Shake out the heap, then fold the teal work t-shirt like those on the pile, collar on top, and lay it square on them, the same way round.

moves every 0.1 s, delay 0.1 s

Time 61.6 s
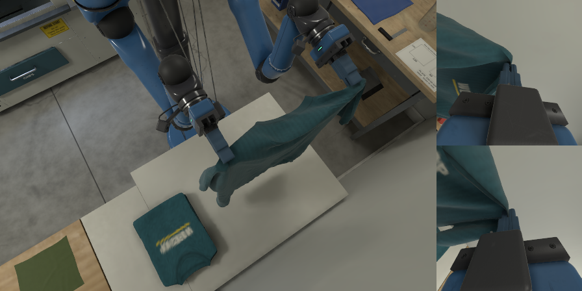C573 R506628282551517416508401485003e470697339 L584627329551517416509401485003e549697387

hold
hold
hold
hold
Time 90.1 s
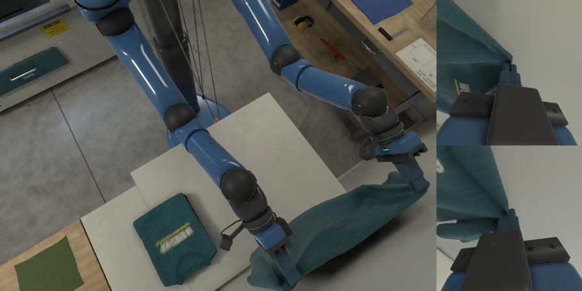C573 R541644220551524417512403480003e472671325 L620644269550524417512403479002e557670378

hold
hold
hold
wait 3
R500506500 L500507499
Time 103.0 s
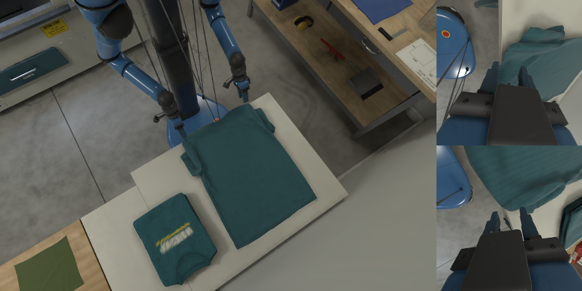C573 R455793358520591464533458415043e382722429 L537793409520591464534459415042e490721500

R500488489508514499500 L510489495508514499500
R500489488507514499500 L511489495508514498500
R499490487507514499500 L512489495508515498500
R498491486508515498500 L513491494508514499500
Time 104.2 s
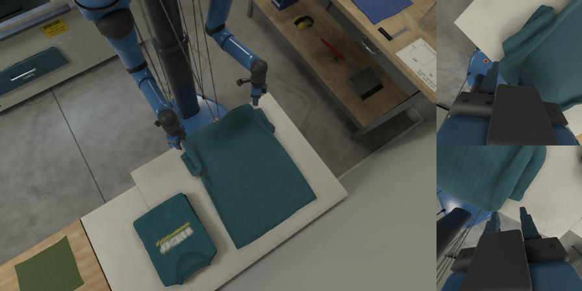C573 R454786340508599485467488406043e409734418 L553785401508599485467488406042e498734472

R501502486504516501500 L512502492504515500500
R501503485503516501500 L512503492504515500500
R501504485503515500500 L512505492504516500500
R500505485504515500500 L512505492504516500500
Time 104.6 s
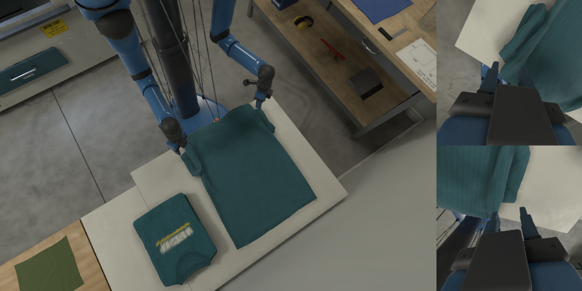C573 R455787334504599489446493416043e414736410 L558787397504599489445493417042e504736464

R501506485504516501500 L512506492504516501500
R502508485504516501500 L513507492504516501500
R501509484504516500500 L514509491504515500500
R501510483504516500500 L513510491504515500500
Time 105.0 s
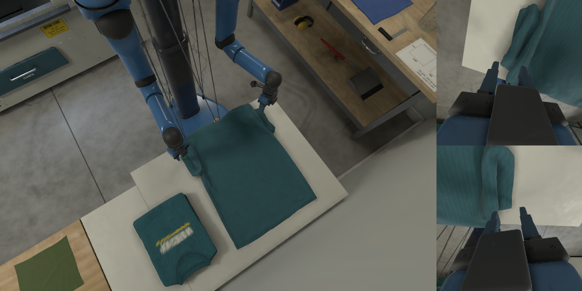C573 R455791327501600495427498432043e419737402 L564790393501600495427497432042e511737457

R502510484503515501500 L512510491504515500500
R502509488503512501500 L510509493503513500500
R501507492502508500500 L507507495502509500500
R501503496501505500500 L504504498501504500500
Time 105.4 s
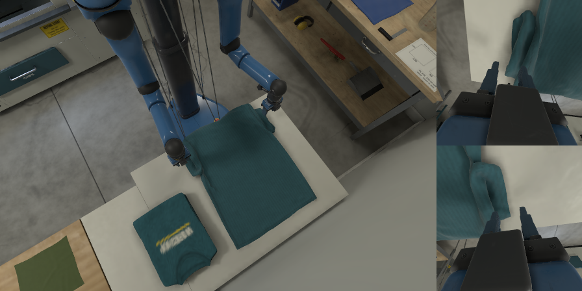C573 R456795321500600500415500447043e423737394 L568795390500600500415500447042e516737451

R500500499
L500499500
hold
R500500500 L500500500
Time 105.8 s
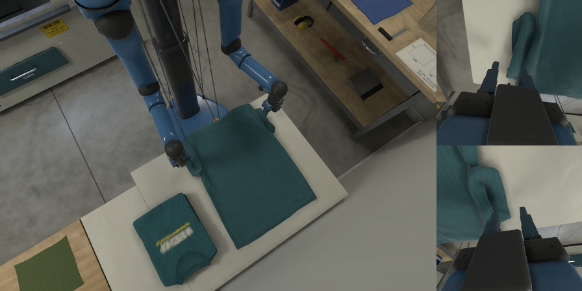C573 R456795321500600500414500449043e423737394 L568795390500600500415500448042e516737450

R500504501 L499504501
R500508504 L497508503
R500512507 L496511505
R500515508 L495515506
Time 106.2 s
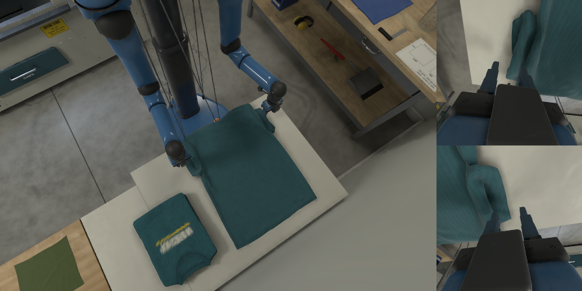C573 R456799322500600500414500448043e422737395 L568798391500600500415500448042e515737451

R499516507 L495517506
R499517505 L496517505
R500518503 L498518502
R500518501 L499518500
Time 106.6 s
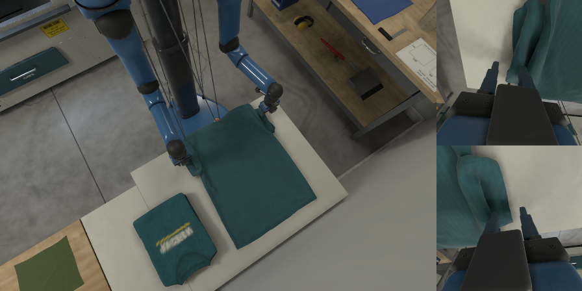C573 R455806325500600500414500448043e422737396 L566806393500600500415500448042e514737453

R500514500 L500514500
R500510500 L500510500
R500505500 L500505500
hold
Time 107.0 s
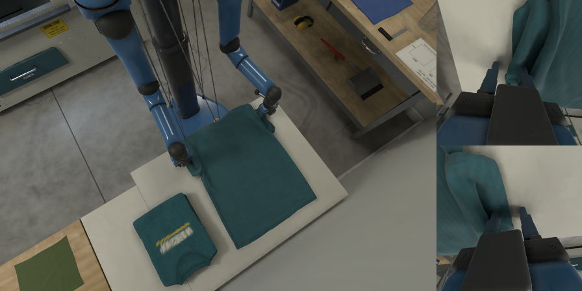C573 R456811325500600500414500448043e422737396 L566810393500600500415500448042e515737452

hold
R500502500500500500460 L500503500500500500460
R500502500500500500460 L500503500500500500460
R500502500500500501460 L500503501501500500460
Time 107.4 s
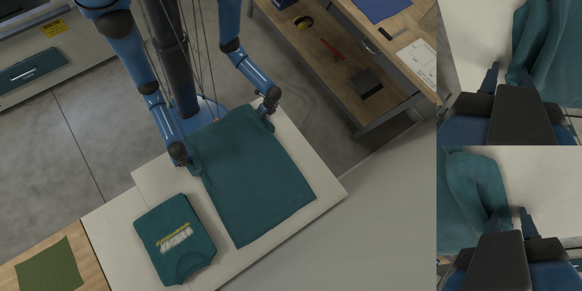C573 R456811325501600500414501448043e422737396 L566810393500600499415499448042e514737452

hold
L500503500501500499471
R499502500500500500468
R499502500
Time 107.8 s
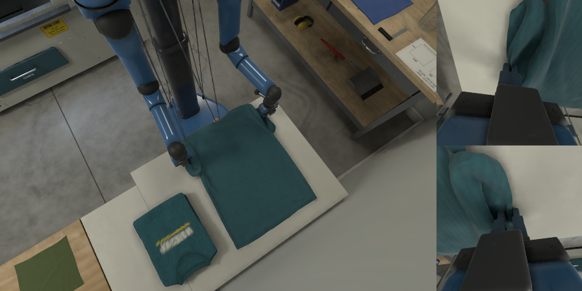C573 R456811325501600500414500448011e422737396 L566810393500600500415500448003e515737452

hold
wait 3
R500501500 L500503501
R497498499 L502500502
R494495498 L505496504
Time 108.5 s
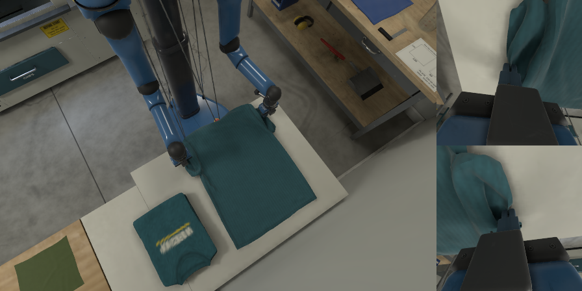C573 R455810325501600500414501448003e422737396 L566810393500600500415500448003e514737452

R491491496 L509492506
R487489494 L512490509
R483492493 L515492511
R482496492 L516495511
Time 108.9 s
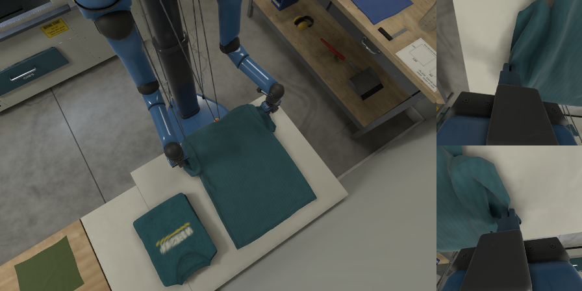C573 R451807323501600500414501448003e422737396 L570807396500600500415500448003e515737452

R482498491 L516497511
R483499491 L516499511
R486499492 L513500509
R490499494 L509500507
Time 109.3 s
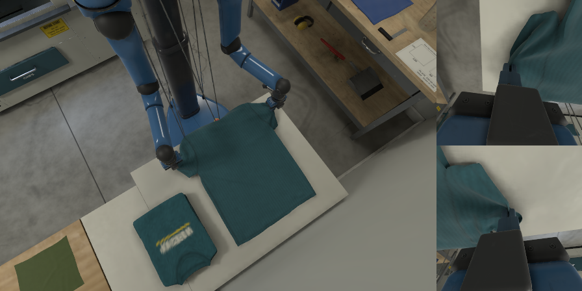C573 R443806319501600500414501448003e422737395 L577806401500600500415500448003e516737451

R494499497 L505499504
hold
hold
hold
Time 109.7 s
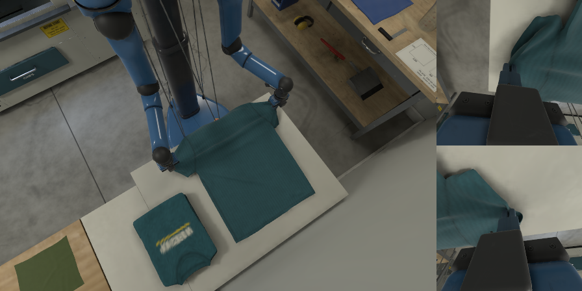C573 R441806318501600500414501448003e422737395 L579806402500600500415500448003e517737451

L500500500
hold
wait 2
R500500498 L500500498
R500501496 L499501496
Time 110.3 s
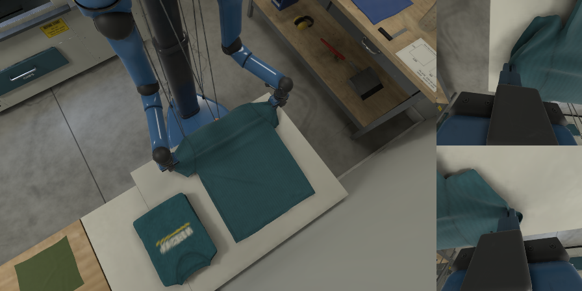C573 R441806318501600500414500448003e422737394 L579806402500600500415500448003e517737451

R500501494 L499501494
R499501492 L498501492
R499501491 L498501491
R500501491 L498501491
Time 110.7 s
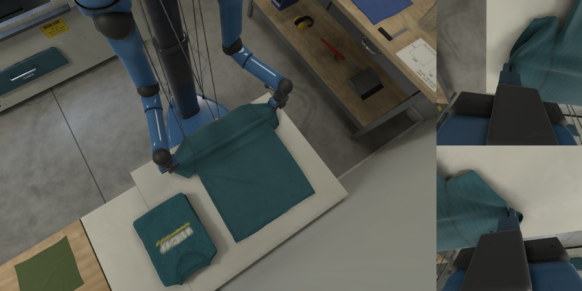C573 R441806315501600500414501448003e423737391 L578806399500600500415500448003e518737450

R500501493 L499501493
R499501495 L499501495
hold
hold
